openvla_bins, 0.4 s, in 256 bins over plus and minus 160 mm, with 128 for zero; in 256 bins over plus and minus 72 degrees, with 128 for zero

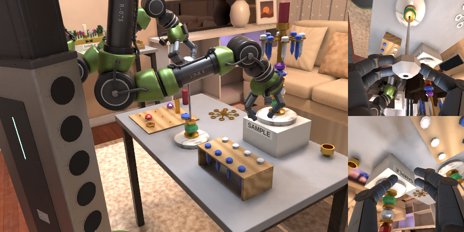R 275 -7 895, 10 73 67, -99 2 13, 31, tips 0 -24 146, 12 24 147, -12 24 147. L 54 -186 1037, 36 93 10, 61 -32 72, 38, tips 0 28 129, 12 -27 130, -12 -26 130. Base. Camera 538, -7 -92 -39

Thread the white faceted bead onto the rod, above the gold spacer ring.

128 128 128 128 128 128 64 128 128 128 128 128 128 128 128 128 133 185 152 128 128 128 46 128 128 128 128 128 128 128 128 128 128 128 128
